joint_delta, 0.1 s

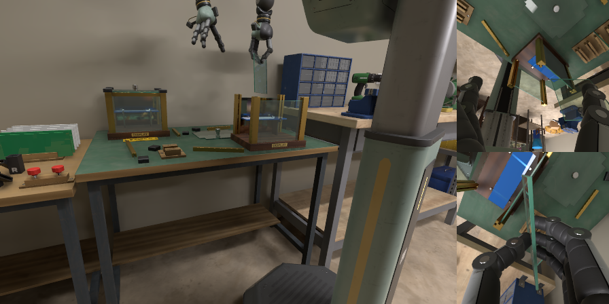R joints 123 33 -115 110 -72 25 144, 500 -152 1132, -2 4 -100, 93 36 0, 0, tips 0 -9 143, 23 7 146, 0 6 146, -23 6 146. L joints 127 2 -140 71 -52 66 -88, 579 51 1171, -27 -12 -95, 36 -93 2, 126, tips 0 76 145, 23 -102 129, 0 -74 147, -23 -101 131. Torso joints 825. Base. Camera -238 667 1027, 72 -63 -29, -65 -76 3

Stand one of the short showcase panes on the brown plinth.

R502457538523515515435500t500530480i500481490m500483491r500482491 L500501501502500499500500t500500500i500500500m500500500r500497497 B500500500
